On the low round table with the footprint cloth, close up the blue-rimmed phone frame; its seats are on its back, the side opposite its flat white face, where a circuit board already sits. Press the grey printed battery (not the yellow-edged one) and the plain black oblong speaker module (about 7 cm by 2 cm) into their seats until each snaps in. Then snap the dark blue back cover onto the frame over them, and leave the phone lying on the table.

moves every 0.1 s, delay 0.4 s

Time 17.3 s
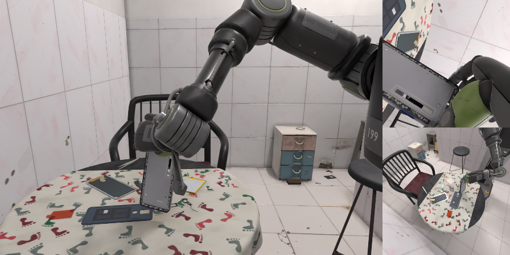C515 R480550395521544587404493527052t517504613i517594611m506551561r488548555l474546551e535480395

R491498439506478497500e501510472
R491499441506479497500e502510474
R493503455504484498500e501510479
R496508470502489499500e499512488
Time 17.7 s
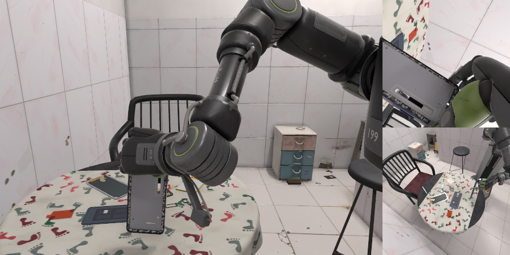C515 R476549371497537593400497498052t517504613i517594611m506551561r488548555l474546551e534482382

R498513486501494499500e497513495
R499515495e495515500
R500510500t500514500e496510502
hold
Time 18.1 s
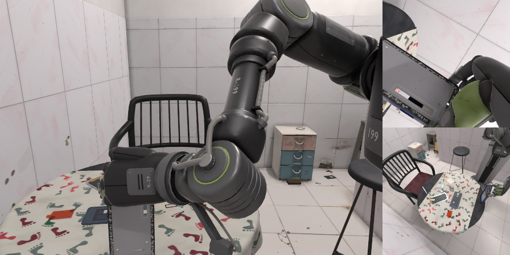C515 R473551352477531592403501475052t517504613i517594611m506551561r488548555l474546551e535487374

hold
hold
hold
hold
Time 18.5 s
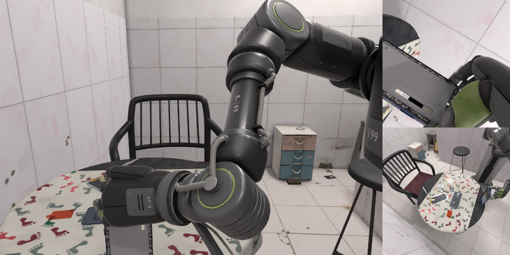C515 R473555351475531592404501473052t517504613i517594611m506551561r488548555l474546551e533491374

R500500501
hold
hold
R501499500
hold
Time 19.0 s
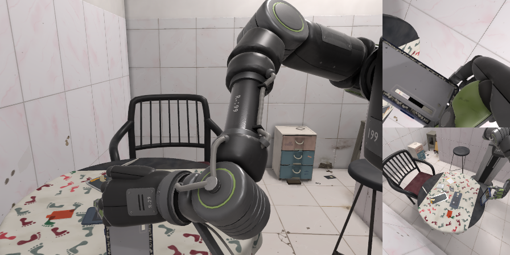C515 R473555351475531592404501473052t517504613i517594611m506551561r488548555l474546551e533491374

hold
R501501500
R501503500
R501504499
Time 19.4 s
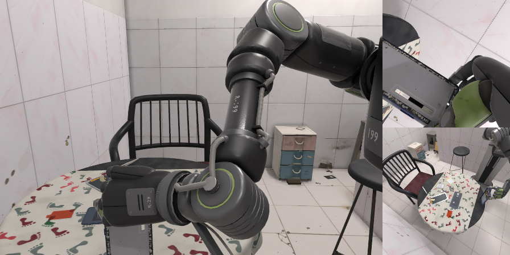C515 R473555351475531592404501473052t517504613i517594611m506551561r488548555l474546551e533491374

R501503498
R501501497
R501500497
R502500496
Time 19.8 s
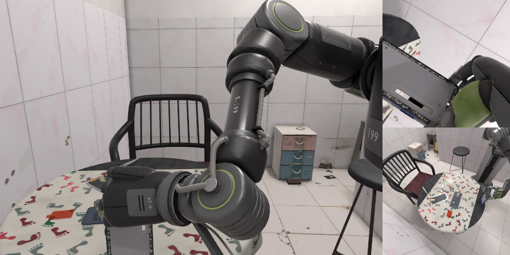C515 R473556352475531592404501473052t517504613i517594611m506551561r488548555l474546551e533491374

R502500496
hold
hold
hold
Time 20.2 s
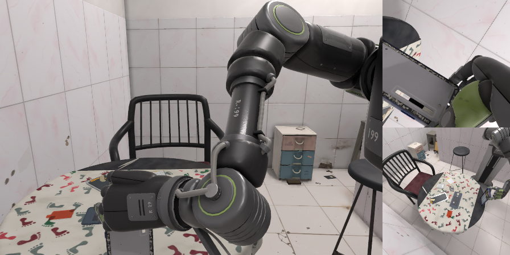C515 R473556350475531592404501473052t516504613i517594611m506551561r488548555l474546551e534492373

Rt501511500i500493501
Rt500504500i500498500
Rt500499500i500501500
Rt500498500
Rt500497500i500501500
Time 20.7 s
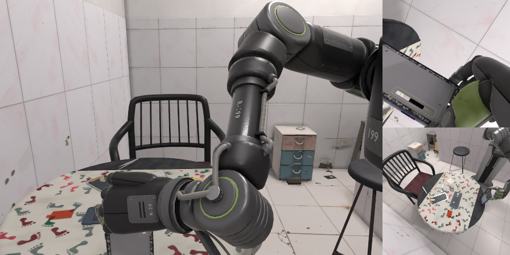C515 R473556350475531592404501473052t516504613i517594611m506551561r488548555l474546551e534492372

Rt500497500i500501500
Rt501495500i501504499m500500501r500500501l500500501
Rm500499505r500500503l500498502
Rm500499506r500500504l500499504
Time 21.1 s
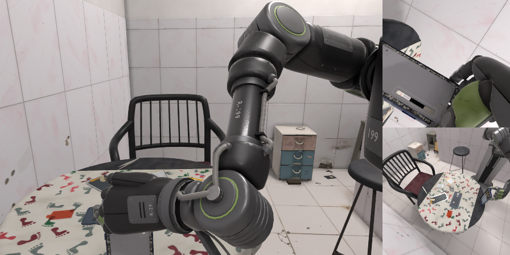C515 R473557350475531592404501473055t516503613i516596610m506551561r488548555l474546551e534492372

Rm500499506r500499506l500499503
Rt500500501m500500505
Rm500500504r500499504l500500504
hold
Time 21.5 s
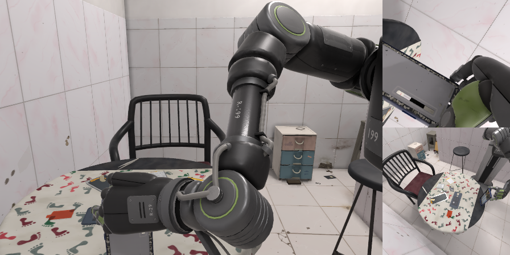C515 R473557350475531592404501473061t516498613i517600609m506550564r488548557l474545552e534492372

Rt500501500
Rl500500501
hold
hold
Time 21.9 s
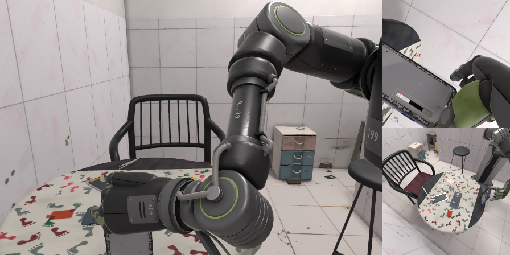C515 R473556350475531592404501473062t516497613i517600609m506550570r488547563l474544556e534492372

hold
hold
hold
hold
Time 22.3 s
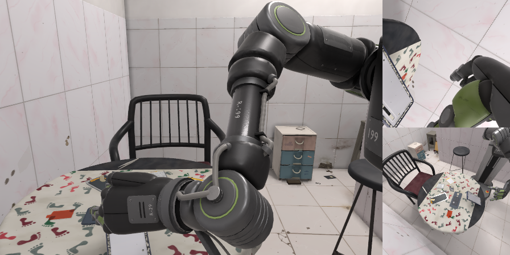C515 R473556350475531592404501473061t516498613i517600609m506550570r488547563l474544558e534492372

hold
hold
hold
hold
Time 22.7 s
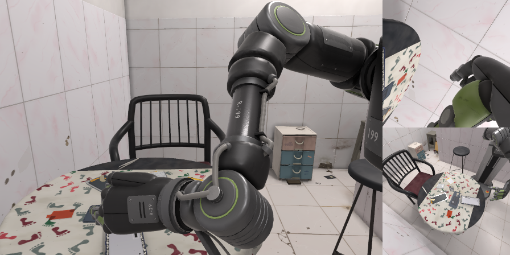C515 R473556350475531592404501473061t516498613i517600609m506550570r488547563l474544558e534492372

R500500502498500500500
R496503511490500497500
R492505521480501494500
R489507528474501492500e494486553
R489508529472500492500e497490559
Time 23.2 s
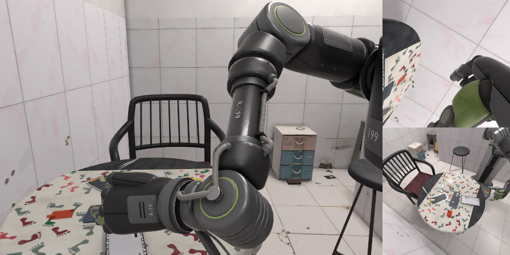C515 R473557350475532591404501473061t516498613i517600609m506550570r488547563l474544558e534492372

R489508528472500492500
R489508528472501491500
R489508529472501491500
R489509530472500492500
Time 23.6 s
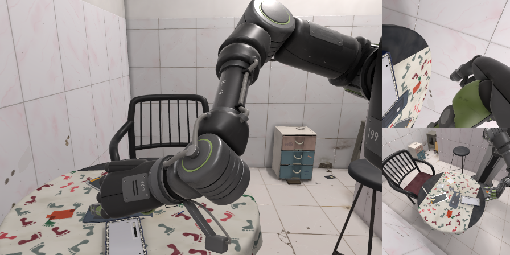C515 R469560359480559578404502473061t516498613i517600609m506550570r488547563l474544558e531488390

R489510529472500492500
R490513528472500491500e516518547
R491517528472500491500
R492520527472500492500
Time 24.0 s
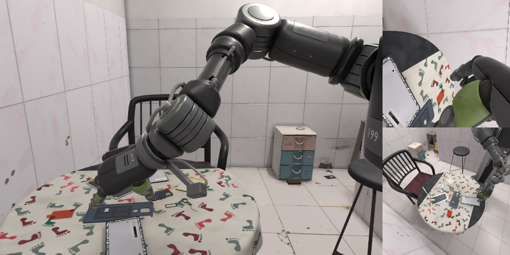C515 R465564369489586550404504473061t516498613i517600609m506550570r488547563l474544558e535487412

R494523526472501492500
R494524525472501492500
R494526525473500493500
R494525524474500494500
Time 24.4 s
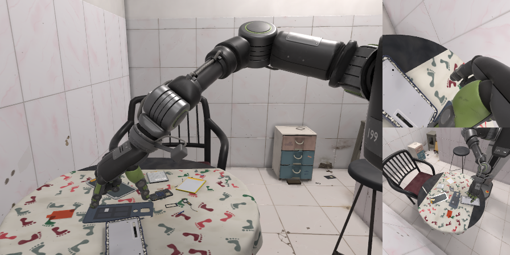C515 R462572379501599515405505471061t516498613i517600609m506550570r488547563l474544558e540495428

R497517516482500496500
R500507506
hold
hold
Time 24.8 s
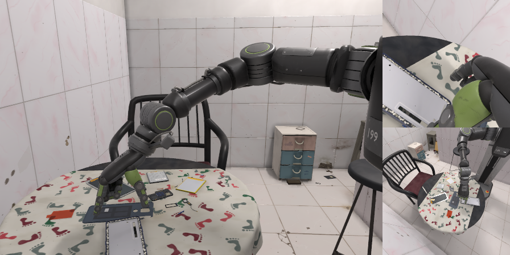C515 R459581388512597478405505470061t516498613i517600609m506550570r488547563l474544558e544509435

hold
hold
hold
R500498498
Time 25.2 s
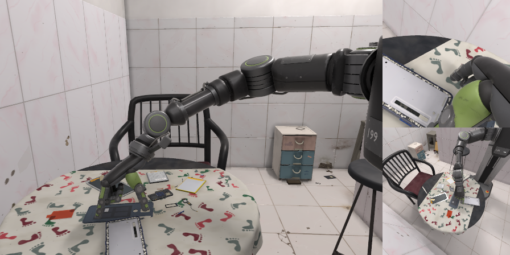C515 R459583390513595472405504469061t516498613i517600609m506550570r488547563l474544558e545512436

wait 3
R501509500
R501518500
R501521500
R500516500
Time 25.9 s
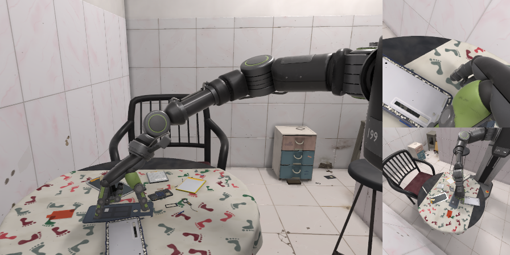C515 R459583389513595472405504469061t516498613i517600609m506550570r488547563l474544558e545512435

R500509500
hold
hold
hold
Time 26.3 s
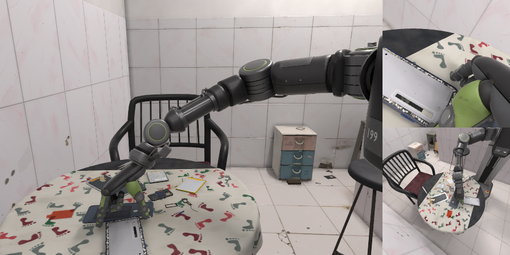C515 R459590390513595472405504469061t516498613i517600609m506550570r488547563l474544558e544516434

Rt500505500i500496501
hold
Rt500505500
Rt500505500
Rt499506500
Ri500503499
Rt500506500i500504499
